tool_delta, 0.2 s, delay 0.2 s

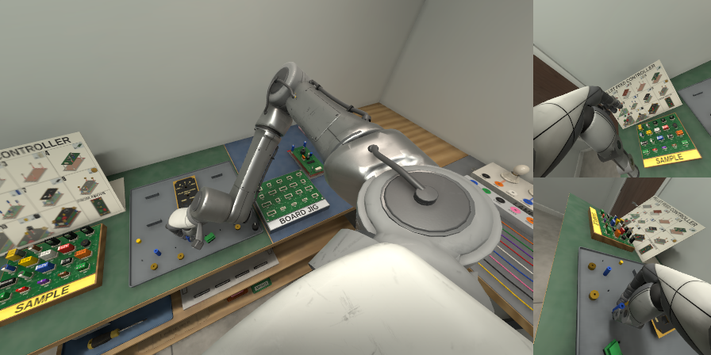R -250 598 272, -4 100 0, -98 -4 21, 0, tips 16 38 135, 17 61 136, 7 47 72, -10 44 63. L -599 220 108, 0 100 0, 63 0 -77, 104, tips 9 10 133, 25 -112 135, 6 -113 135, -11 -113 131. Base. Head -39 48. Camera 636, 0 75 66, 100 0 0

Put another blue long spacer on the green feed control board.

R476497441500500503499t501509497i501491497m500500498r499502498 L500500500 B500500500 E501500
